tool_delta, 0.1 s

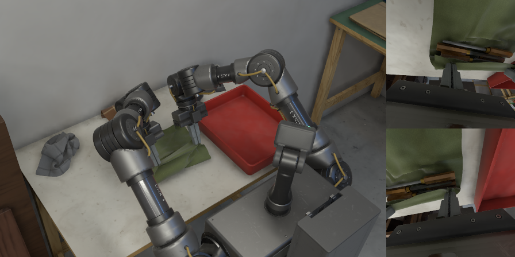R 49 1140 1138, 26 89 -37, 80 1 59, 2. L -82 1138 1034, 37 89 -28, 79 -14 60, 2. Base. Camera 1212, 2 69 72, 100 -3 0

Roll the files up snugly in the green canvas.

R507503503499514500498 L508500502504513499498 B500500500
